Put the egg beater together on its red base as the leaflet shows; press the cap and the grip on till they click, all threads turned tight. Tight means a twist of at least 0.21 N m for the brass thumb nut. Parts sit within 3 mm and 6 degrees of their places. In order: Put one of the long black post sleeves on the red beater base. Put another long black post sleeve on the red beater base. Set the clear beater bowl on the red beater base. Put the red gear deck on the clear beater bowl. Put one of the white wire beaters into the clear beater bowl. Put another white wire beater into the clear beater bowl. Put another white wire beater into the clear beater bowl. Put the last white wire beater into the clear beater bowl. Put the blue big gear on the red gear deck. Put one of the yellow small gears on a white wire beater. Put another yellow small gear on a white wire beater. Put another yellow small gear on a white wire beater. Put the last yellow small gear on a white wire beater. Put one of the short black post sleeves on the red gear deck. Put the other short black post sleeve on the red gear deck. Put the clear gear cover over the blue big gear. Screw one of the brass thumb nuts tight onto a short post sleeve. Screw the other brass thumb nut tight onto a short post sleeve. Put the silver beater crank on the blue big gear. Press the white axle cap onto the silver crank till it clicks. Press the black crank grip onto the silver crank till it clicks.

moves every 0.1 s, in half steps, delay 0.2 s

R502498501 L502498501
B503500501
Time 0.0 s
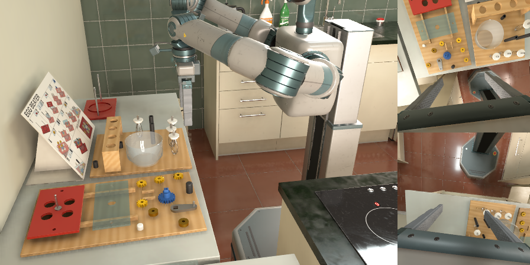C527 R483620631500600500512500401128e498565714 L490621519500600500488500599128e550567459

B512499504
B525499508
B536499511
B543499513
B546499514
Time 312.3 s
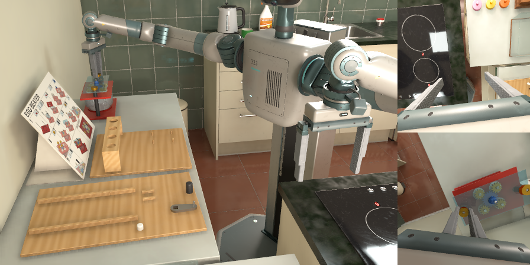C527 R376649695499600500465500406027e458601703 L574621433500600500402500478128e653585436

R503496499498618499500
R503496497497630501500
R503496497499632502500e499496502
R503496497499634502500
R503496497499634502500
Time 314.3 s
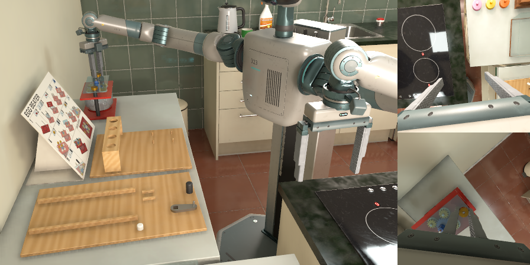C527 R376649695500600500576500565028e458602702 L574621433500600500402500478128e653584436

R500496500499520502490
hold
hold
R503498499500502500500
hold
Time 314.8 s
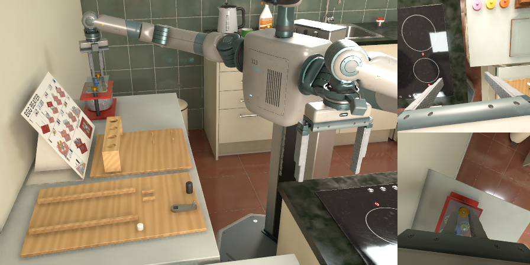C527 R376649695500600500592500538029e458602702 L574621433500600500402500478128e653584436

hold
R503498499500544500500
R503498499500588500500
R502498501499622502500
R502498501499624502500
R502496501499588502500
R504496501500548500500
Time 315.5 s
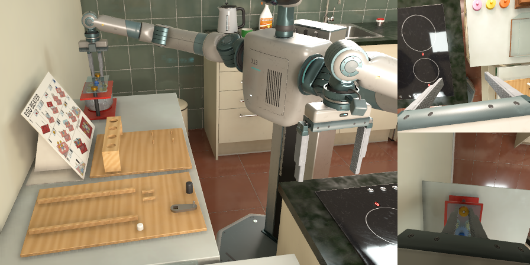C527 R375649694500600500598500481029e458602702 L574621433500600500402500478128e654584436

R504496501
hold
hold
hold
R504496501500502500513
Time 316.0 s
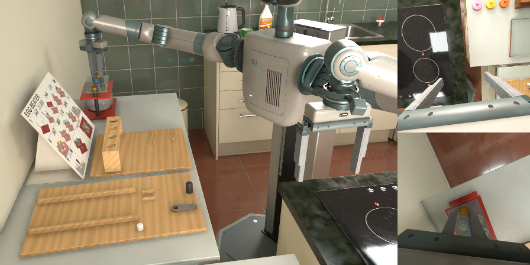C527 R375649695500600500592500462029e458602702 L574621433500600500402500478128e654584436

hold
hold
hold
R503488499
R503466497
R515448478500492500500
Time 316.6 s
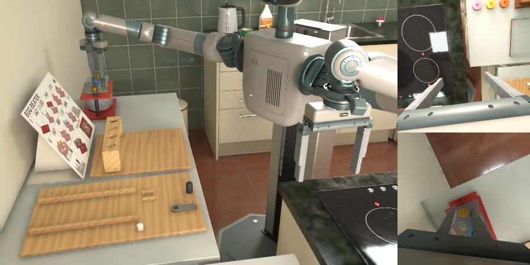C527 R376648695500600500592500461042e458602702 L574621433500600500402500478128e653584436

R531442445500482500500
R548450411500472500503
R560464390500468500500
R564480379500466500500
R567492376498466499500
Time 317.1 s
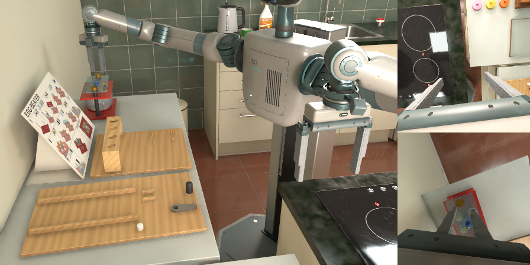C527 R380639685499600500596501471045e459600703 L574621433500600500402500478128e653584436

R568500374498466499500
R568502374498466499500
R568506374499464497500
R568508374499464497500
R566510373497464497500
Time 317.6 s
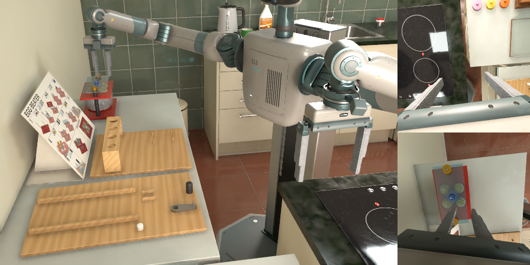C527 R394638658499600501600502496045e459601703 L574621433500600500402500478128e653584436

R566510373497466497500
R566512373498466499500e455526447
R568512374498466499500e456518445
R567512376498466499500e454504440
R567514376499466497500e453500436
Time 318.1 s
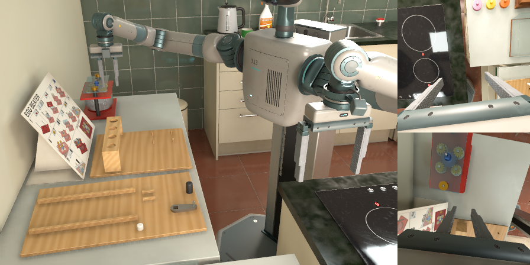C527 R407640631499600500598501522045e451606694 L574621433500600500402500478128e653584436

R565514375499466497500e452490433
R565514375498466499500e451482424
R565516377498464499500e451482418
R565516377498464499500e451482407
R565518377498466499500e452478404
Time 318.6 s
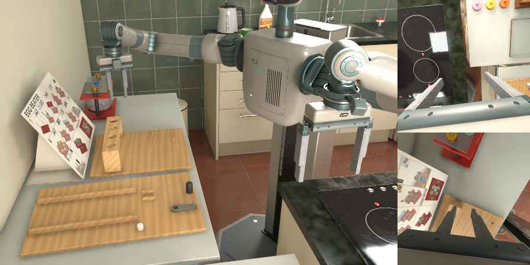C527 R421644604499600500589500546045e441604680 L574621433500600500402500478128e654584436

R567518377498466499500e455484396
R567518377498466499500e458490389
R567518377498466499500e461486379
R565520377498466499500e467488375
R564520379500466500500e472494373
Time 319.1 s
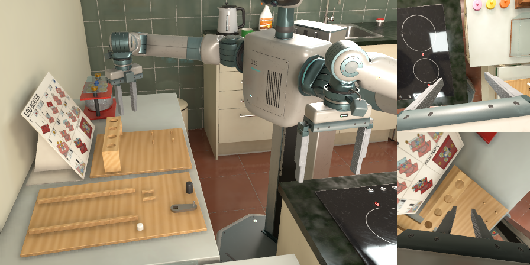C527 R435648577500600500574500567045e432601657 L574621433500600500402500478128e653584436

R564520379498466499500
R564522379498466499500
R564522379498466499500
R564522379498466499500
R564522379500466500500
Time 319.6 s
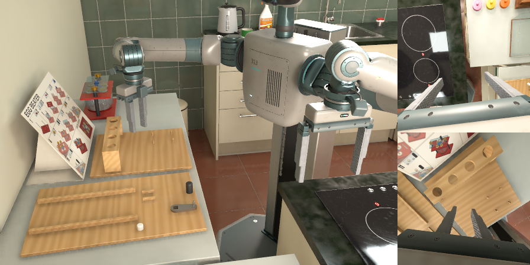C527 R449653548500600500553500585045e427601628 L574621433500600500402500478128e654584436

R563524381500466500500
R563524381498466499500
R563526381498466499500
R563526381497466501500
R563528381497466501500
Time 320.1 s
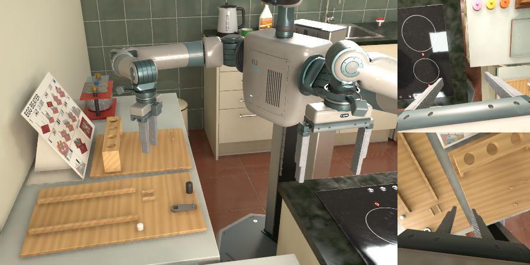C527 R462658524500600501532499595045e431604599 L574621433500600500402500478128e654584436

R563528381497466501500
R563528381498466499500
R563530382498466499500
R560532384497466501500
R553530398497470501500
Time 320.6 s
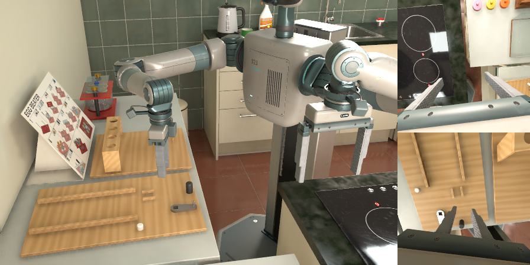C527 R475664498500600501507499600045e443607572 L574621433500600500402500478128e654584436

R541526419497476501500
R527518450497484501500
R513508475
hold
R500498500498500499500
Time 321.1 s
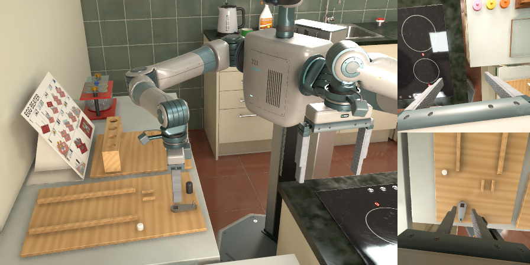C527 R485670479500600501488499599045e453609557 L575621433500600500402500478128e653584436

hold
hold
hold
hold
R500498506
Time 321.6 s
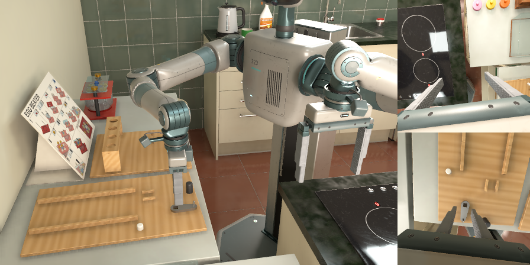C527 R485670478500600500487500599045e453609557 L574621433500600500402500478128e654584436

R499498508
hold
hold
hold
R492512504
R488526504
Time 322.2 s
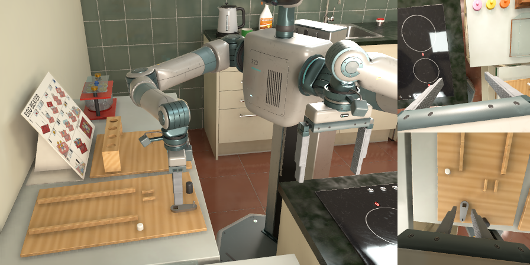C527 R485670479500600500488500599045e453609558 L574621433500600500402500478128e654584436

R487542506
R492548504
R497544503
R499532502
R501516503
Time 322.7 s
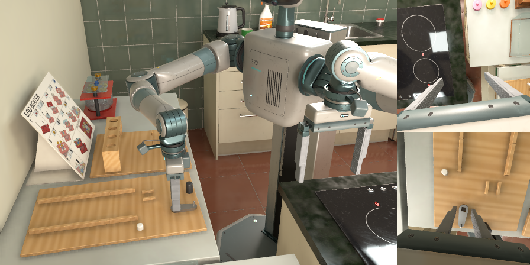C527 R483680479500600501488500599045e453614559 L574621433500600500402500478128e654584436

hold
hold
hold
R501498503500500500460
R501498503500500500460
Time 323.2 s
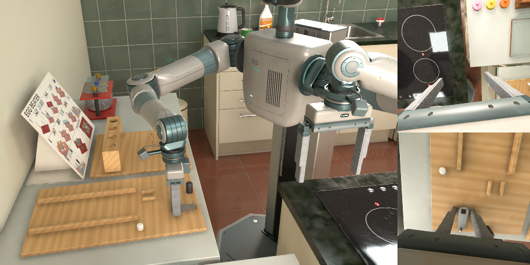C527 R483681479500600500488500599045e453615559 L574621433500600500402500478128e654584436

R501498503500500500469
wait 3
R497480508500496500500
R491460518500494500500
R477440545498486499500
R462432573500480500500
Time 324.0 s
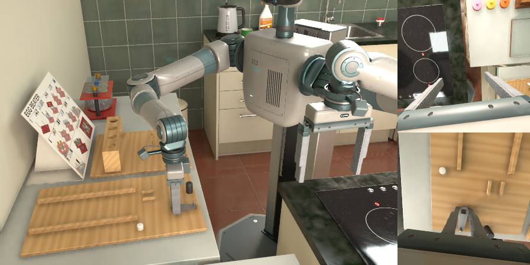C527 R483680480500600501486499599030e452613560 L574621433500600500402500478128e654584436

R449434596500476500500
R445442610501474498500
R441448615501472498500
R442454617503472499500
R439456618502472501500
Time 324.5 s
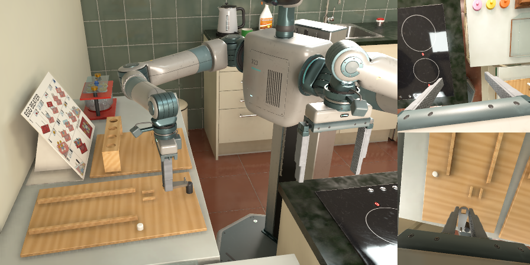C527 R472666499500600499469501595030e439607578 L574621433500600500402500478128e654584436

R441460619502472501500
R439462620502472501500
R439466620503472499500
R439466620503474499500
R439466620503474499500e479482627
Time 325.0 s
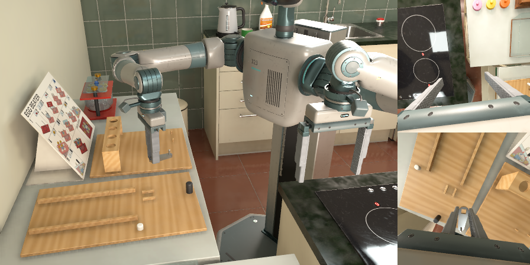C527 R461658521500600499452500588030e430603603 L574621433500600500402500478128e654584436

R439468620502472501500e485482627
R439470620500472500500e493484628
R439472620500472500500
R439472620500474500500
R438472622502474501500
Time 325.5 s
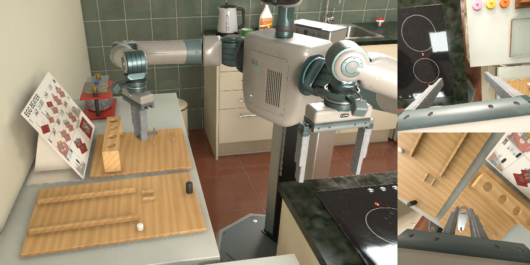C527 R447652546500600500435500576030e427599631 L574621433500600500402500478128e654584436

R438474622502474501500
R439474620502472501500
R439476620502472501500
R439476620502472501500
R439476620500474500500
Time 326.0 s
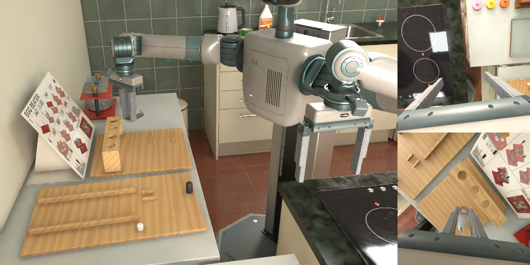C527 R434646572500600500421500561030e432598657 L574621433500600500402500478128e654584436

R438478622500474500500
R438478622502472501500e544494595
R440480621502472501500e544494584
R439480620502472501500e544490576
R439480620502472501500
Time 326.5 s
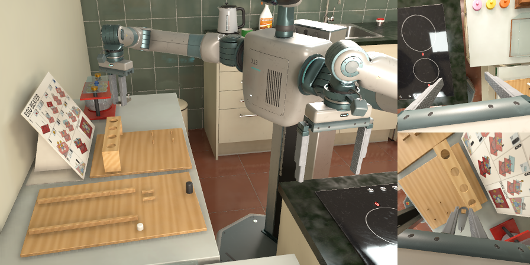C527 R420642597500600500410500544030e441597679 L574621433500600500402500478128e654584436

R439480620502472501500
R439482620502472501500
R439484620500472500500
R440486623502474501500
R440486623501474503500
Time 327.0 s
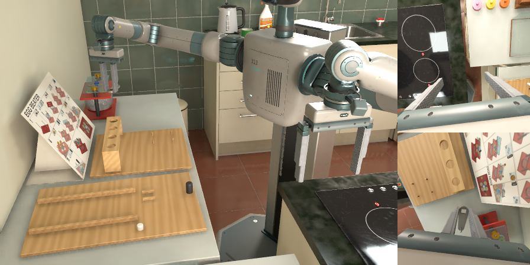C527 R407638623500600500403500524030e450597693 L574621433500600500402500478128e654584436

R439488620501472503500
R439490620501472503500
R439492620502472501500
R440494621502472501500
R441498619502472501500
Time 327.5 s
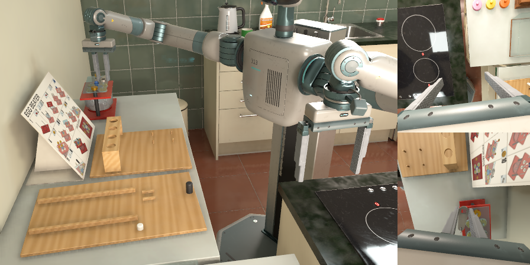C527 R393636649500600499400500504030e456597700 L574621433500600500402500478128e654584436

R443502613501474503500
R453506593501478503500
R464508568501484503500
R480504537
hold
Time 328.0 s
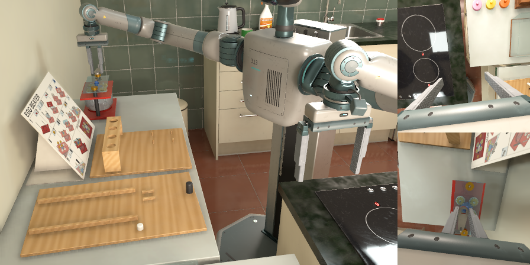C527 R381636673500600499401500486030e457597701 L574621433500600500402500478128e654584436

hold
R503498499502500501500
hold
R502498501
hold
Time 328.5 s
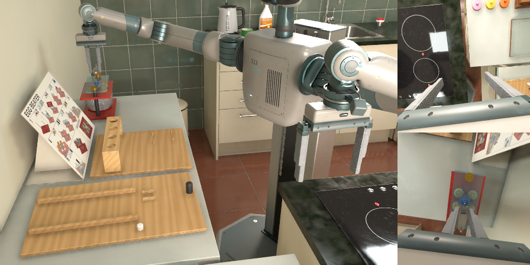C527 R379637676499600500401499483030e456597700 L574621433500600500402500478128e654584436

R503504497
R503518491
R504530484
R502538484
R501538485
R501532492
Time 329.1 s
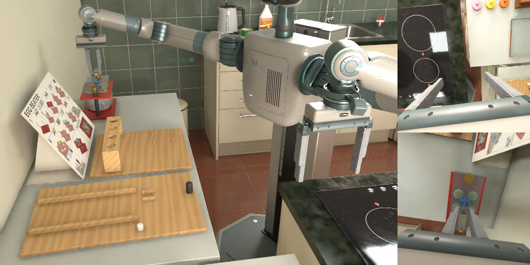C527 R379641674499600500401500483030e457598701 L574621433500600500402500478128e654584436

R503526497
R502522501
R504516501
hold
R502502501
